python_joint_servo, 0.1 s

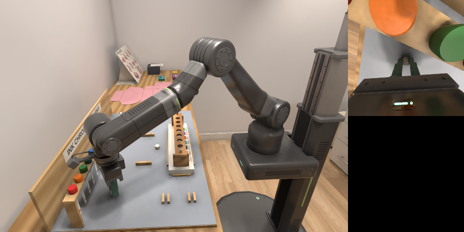R joints -31 58 49 0 72 2, 668 289 33, 0 0 -100, 49 -87 0, 19. Torso joints 426. Base. Camera 479 782 539, -2 -89 -46, -100 3 -3
arm.servo_j([-0.541, 1.018, 0.862, -0.002, 1.260, 0.027])
arm.gripper.move(0.019)
torso.move(0.426)
base.move(0.000, 0.000, 0.000)

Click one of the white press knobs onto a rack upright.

arm.servo_j([-0.545, 0.954, 0.909, -0.003, 1.279, 0.057])
arm.gripper.move(0.000)
